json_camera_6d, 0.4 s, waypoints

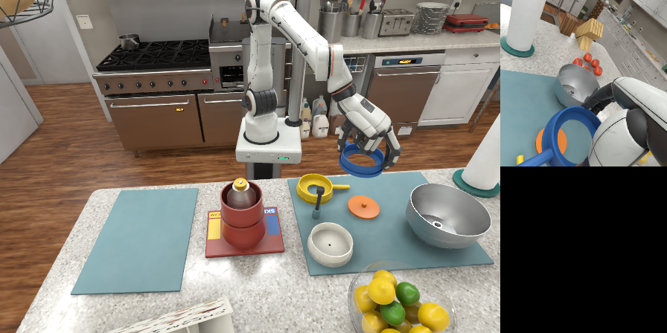R 339 -39 823, 6 77 64, 81 34 -48, 112, tips 22 3 177, 34 136 179, 9 136 178, -14 61 79, -31 60 72. Base. Camera 1653, -3 -77 -64
{"arm": {"position": [0.339, -0.039, 0.823], "rotation": [0.586, -0.542, 0.602, 0.808, 0.340, -0.481], "gripper": 0.112, "thumb": [0.022, 0.003, 0.177], "index": [0.034, 0.136, 0.179], "middle": [0.009, 0.136, 0.178], "ring": [-0.014, 0.061, 0.079], "little": [-0.031, 0.060, 0.072]}, "base": [0.000, 0.000, 0.000]}

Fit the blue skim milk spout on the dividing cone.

{"arm": {"position": [0.235, -0.038, 0.782], "rotation": [0.873, -0.332, 0.357, 0.486, 0.536, -0.690], "gripper": 0.097, "thumb": [0.022, 0.024, 0.178], "index": [0.033, 0.128, 0.180], "middle": [0.009, 0.123, 0.178], "ring": [-0.014, 0.061, 0.079], "little": [-0.031, 0.060, 0.073]}, "base": [0.000, 0.000, 0.000]}
